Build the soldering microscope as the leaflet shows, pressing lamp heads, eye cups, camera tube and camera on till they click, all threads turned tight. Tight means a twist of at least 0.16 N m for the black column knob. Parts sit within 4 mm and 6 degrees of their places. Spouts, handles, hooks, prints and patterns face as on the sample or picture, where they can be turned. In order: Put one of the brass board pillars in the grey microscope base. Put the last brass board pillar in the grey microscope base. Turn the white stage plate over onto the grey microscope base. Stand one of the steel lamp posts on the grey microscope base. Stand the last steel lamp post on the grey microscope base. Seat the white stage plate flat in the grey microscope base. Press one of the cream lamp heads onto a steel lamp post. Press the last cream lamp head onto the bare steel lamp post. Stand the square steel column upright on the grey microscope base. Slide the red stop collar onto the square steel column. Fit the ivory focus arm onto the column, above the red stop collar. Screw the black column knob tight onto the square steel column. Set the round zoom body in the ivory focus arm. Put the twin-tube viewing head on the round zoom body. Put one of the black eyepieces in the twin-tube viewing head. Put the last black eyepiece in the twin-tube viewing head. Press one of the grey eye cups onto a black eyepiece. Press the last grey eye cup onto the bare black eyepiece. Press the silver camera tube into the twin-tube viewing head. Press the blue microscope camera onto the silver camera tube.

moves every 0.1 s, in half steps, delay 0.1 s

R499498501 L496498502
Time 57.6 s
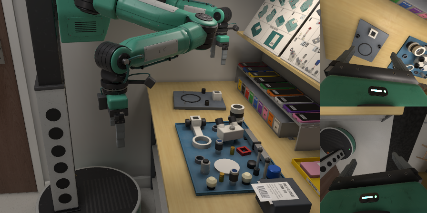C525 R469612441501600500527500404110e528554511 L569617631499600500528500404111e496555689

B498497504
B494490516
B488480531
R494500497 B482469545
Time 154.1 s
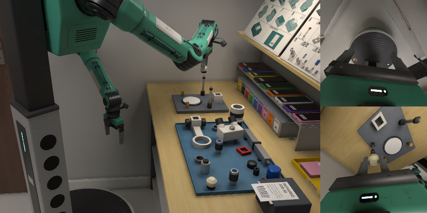C525 R555634646498600500463500407032e524589558 L441714603499600500568501427111e395608665

hold
hold
R499498499
hold
R501502499
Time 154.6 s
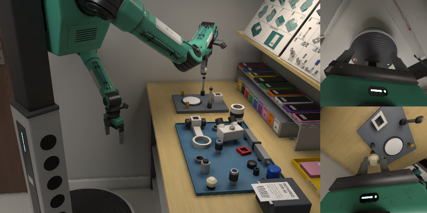C525 R555635646498600500463500407032e523590558 L441714603499600500568501427111e395608665

R504504498
R503506500
R500508500
R499510499
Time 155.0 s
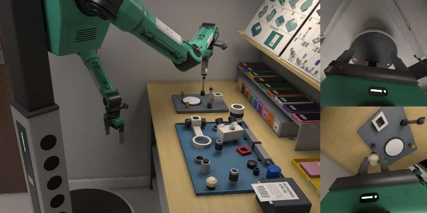C525 R556636646498600500463500407032e523589558 L441714603499600500568501427111e395608665

R497506497
R498504496
hold
hold
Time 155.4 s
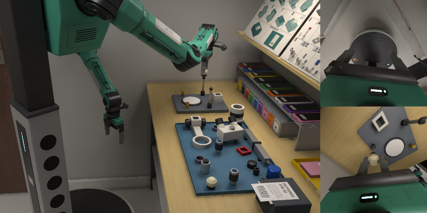C525 R556637646499600501464500407032e523590558 L441714603499600500568501427111e395608665

hold
R497500497
R497496497
R499494499
R497494497
R497496497
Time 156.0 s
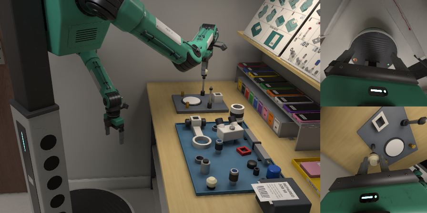C525 R556637646498600500463500407032e523590558 L441714603499600500568501427111e395608665

R497504497
R499508499
R499506499
hold
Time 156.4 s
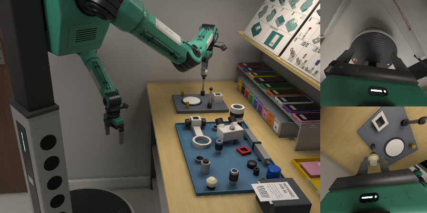C525 R556637646499600501463500407032e523590558 L441714603499600500568501427111e395608665

hold
R498506496499500501500
R498510496
R497516497
R497518497
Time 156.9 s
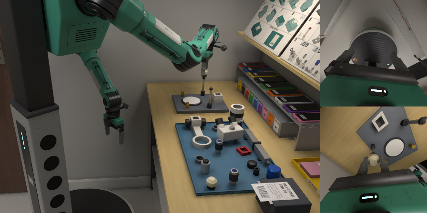C525 R556638646498600500464500407032e523590558 L441714603499600500568501427111e395608665

R498522496
R498526496
R498528496
R498528496
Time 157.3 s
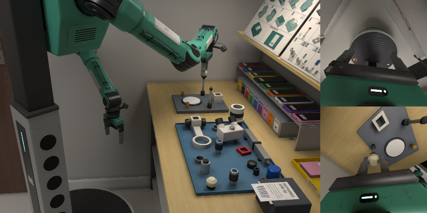C525 R556639646498600501464500407032e522590559 L441714603500600500568501427111e395608665

R497532494
R498538493
R498542493
R498546493
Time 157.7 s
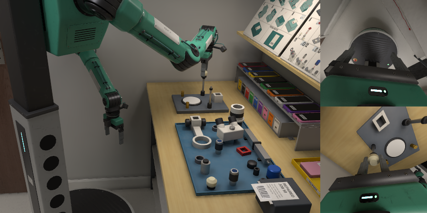C525 R556639646499600501464500407032e522590559 L440714603500600500568501427111e396608665

R497552492
R497554492
R497552492
hold
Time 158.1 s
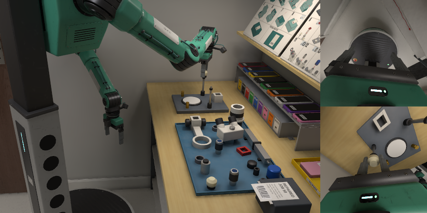C525 R556641647499600501464501407033e522590560 L440714603500600500568501427111e396608665

hold
R503502500500500500500
hold
hold
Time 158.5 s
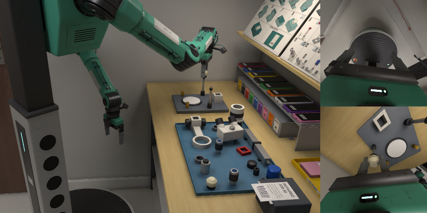C525 R556641647498600501464500407032e522590560 L441714603499600500568501427111e396608665

hold
R497502497
R497496497500500500500
hold
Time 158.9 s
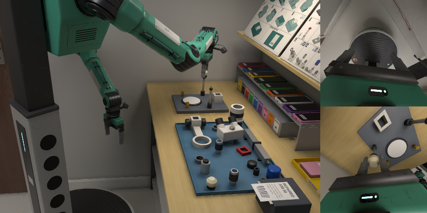C525 R556641647499600501464500407032e522590560 L441714603499600500568501427111e395608666

hold
hold
R499498499500500500513
R499498499
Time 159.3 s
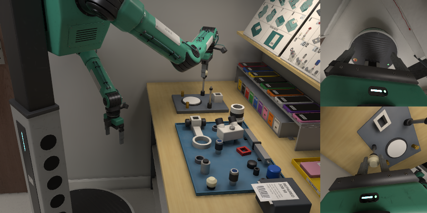C525 R556641647498600501464500407036e522590559 L441714603499600500568501427111e395608665

hold
hold
R497498497
R495502490499500499500
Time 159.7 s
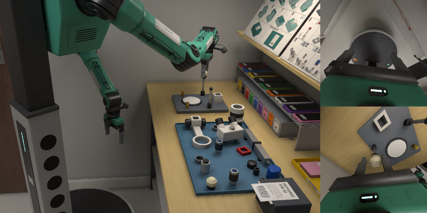C525 R556641647498600501464500407045e522590560 L441714603499600500568501427111e395608665

R495494487
R498464490
R498440490500500500509
R498436482
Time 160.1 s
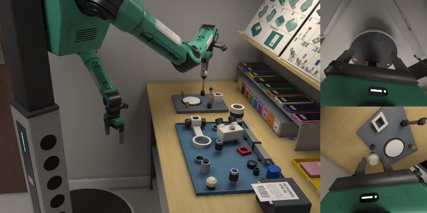C525 R556636645499600500464500407046e523590558 L441714603499600500568501427111e395608665

R496446460
R494464425
R492482396499498501500
R490494380e527520385
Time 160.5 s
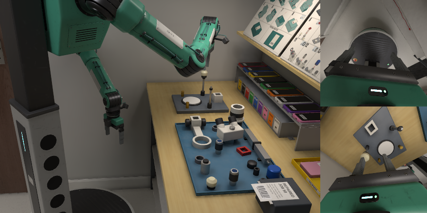C525 R555626633499600500464500407054e526592549 L441714603499600500568501427111e395608665

R490500374500498500500e547490363
R490508372500496500500e551468353
R488510373e530474363
R488512373e506488371
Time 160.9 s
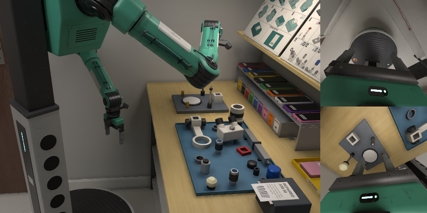C525 R553627607499600500466500406054e534592520 L441714603499600500568501427111e395608665

R488514373499498501500
R488514373499496501500
R487514374
R487514374499498501500
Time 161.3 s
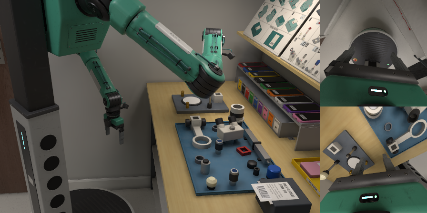C525 R551630579499600500468500405054e533589492 L441714603499600500568501427111e395608666

R487516374499498501500
R488516376500496500500
R488514379
R488514376500498500500e482384397
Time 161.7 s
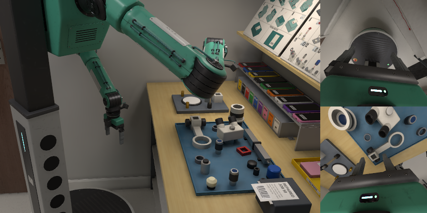C525 R549634552498600500470500405054e528577464 L441714603499600500568501427111e395608666

R488516376500498500500e488358414
R487516377499496501500
R487516377
R488518379500498500500
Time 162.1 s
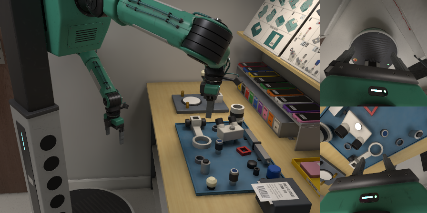C525 R546638525498600500472499404054e525546445 L441714603499600500568501427111e395608666

R490518377500496500500
R490518377
R490518377500498500500
R487520377500498500500
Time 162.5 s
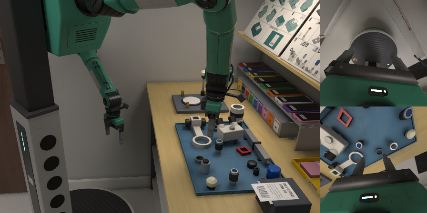C525 R544643498498600500474499404054e527514447 L441714603499600500568501427111e395608666

R488522379500496500500
R488528379
R487534389500498500500
R489540410
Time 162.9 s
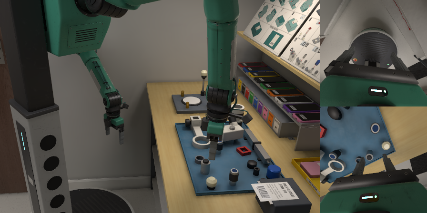C525 R542649471498600500476500403054e527504451 L441714603499600500568501427111e395608666

R491544437
R495544470
R497536492
R499518499
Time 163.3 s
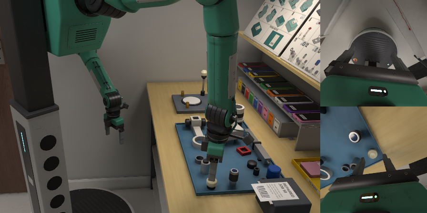C525 R541659460498600500476500403054e527511448 L441714603499600500568501427111e395608666

hold
hold
hold
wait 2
R497498503
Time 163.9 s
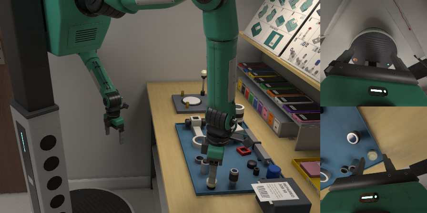C525 R541660460498600500476499403054e527514447 L441714603499600500568501427111e395608666

hold
hold
hold
R497516503
R497534506
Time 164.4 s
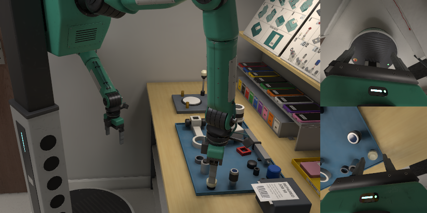C525 R541660460498600500476499403054e527514447 L441714603499600500568501427111e395608666

R496540504
R496534502
R496520502
R497504500
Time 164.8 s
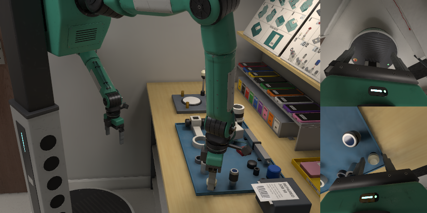C525 R541668461498600500476499403054e526523445 L441714603499600500568501427111e395608666

hold
R497496500499500499460
R497498500500500500460
R497498500500500500460
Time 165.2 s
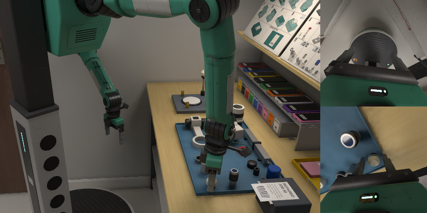C525 R541669461498600500476499403048e526524445 L441714603499600500568501427111e395608666

R497498500500500500490
R497498500500500500490
R497498500500500500490
hold
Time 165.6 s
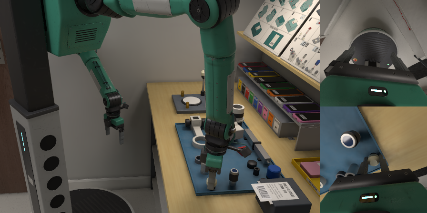C525 R541669461498600500476499403032e526524445 L441714603499600500568501427111e395608666

hold
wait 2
R496476502
R497454506
R501436525
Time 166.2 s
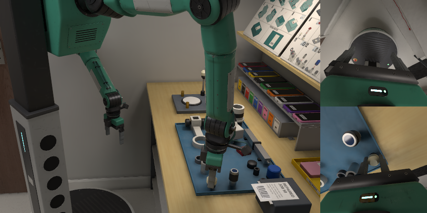C525 R541666461498600500476499403032e526522445 L441714603499600500568501427111e395608666

R503430552
R506434583
R510444606
R512452616
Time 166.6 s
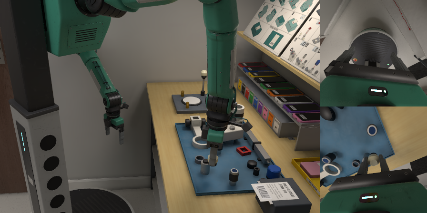C525 R543652475498600500476499403032e527510448 L441714603499600500568501427111e395608666

R513456620501500499500
R512460621
R510464623
R513466623
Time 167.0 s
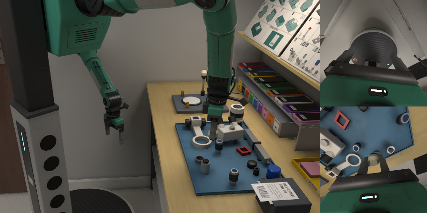C525 R546643501498600500476499403032e526513447 L441714603499600500568501427111e395608666

R513466623
R513468623
R513470623
R513472623
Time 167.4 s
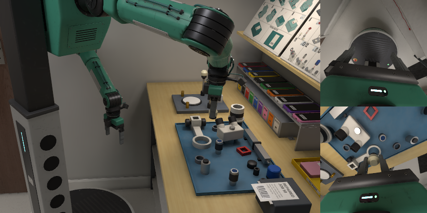C525 R549636528498600500476500403032e525541444 L441714603499600500568501427111e395608666

R513472623
R512472624
R510474623
R510476626500502500500
